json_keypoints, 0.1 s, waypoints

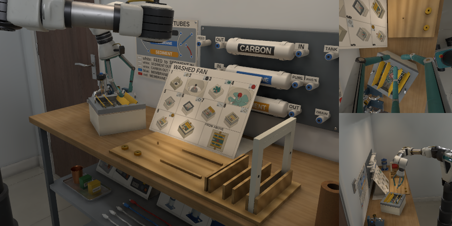R 453 -277 182, 20 -19 -96, -62 73 -27, 37, tips 0 -25 200, 22 13 199, -21 12 200. Base. Camera -600 -951 513, 86 39 -32, 41 -91 -1
{"arm": {"points": [429.1, -253.6, 297.2, 470.7, -297.4, 189.7, 435.3, -255.7, 174.1], "thumb": [0.0, -24.9, 199.7], "index": [21.8, 12.6, 199.2], "middle": [-21.3, 12.3, 199.6]}, "base": [0.0, 0.0, 0.000]}

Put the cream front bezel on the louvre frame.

{"arm": {"points": [348.6, -463.5, 331.7, 374.3, -503.6, 218.0, 357.6, -450.2, 209.5], "thumb": [0.0, -25.1, 199.7], "index": [21.9, 12.6, 199.1], "middle": [-21.4, 12.5, 199.5]}, "base": [0.1, 0.8, 0.000]}
